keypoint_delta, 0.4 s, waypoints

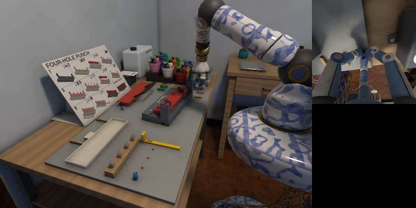R 240 420 1042, 0 100 -1, 87 0 49, 8, tips 0 -13 147, 10 6 147, -10 6 147. Base. Camera 453, -1 45 89, 100 3 0

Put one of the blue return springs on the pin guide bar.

R477442481506499506493499496t500507497i492495495m508496495
